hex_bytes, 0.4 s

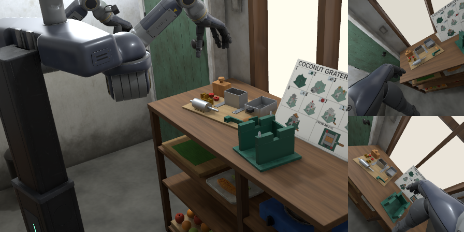R 78 427 1440, 0 100 0, 70 0 72, 96, tips 15 -12 123, 21 106 124, 4 106 125, -13 107 122, -28 104 102. L -237 450 1663, 0 100 0, -70 0 -72, 96, tips 15 12 123, 21 -106 124, 4 -106 125, -13 -107 122, -28 -104 102. Base. Camera 870, -4 42 91, 99 10 0

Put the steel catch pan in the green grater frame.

7F07EC7FA8008008000008008008008008008008008008008008008008008008008118167F58008008000008008008008008008008008008008008008008008008009F193277A
